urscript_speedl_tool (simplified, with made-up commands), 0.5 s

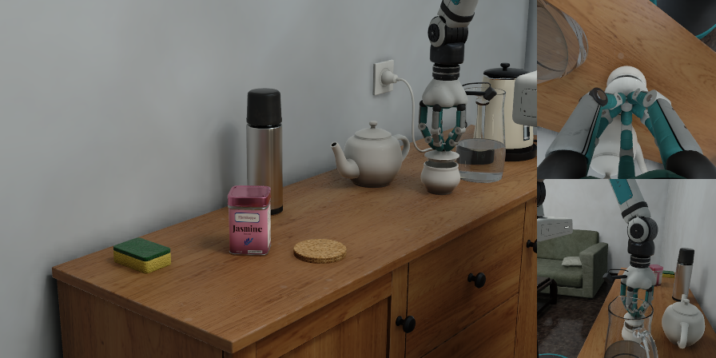R 390 506 1966, 0 100 0, -92 0 -39, 14, tips 0 -15 146, 14 -5 147, 9 12 147, -9 13 147, -14 -5 147. Camera 621, 0 29 96, 100 1 0

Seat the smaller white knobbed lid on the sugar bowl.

speedl(in_tool([0.002, 0.002, 0.021, 0.00, 0.00, 0.00]), a=5)
rq_move(255)
set_thumb([0.000, 0.000, 0.000])
set_index([0.000, 0.000, 0.000])
set_middle([0.000, 0.000, 0.000])
set_ring([0.000, 0.000, 0.000])
set_little([0.000, 0.000, 0.000])
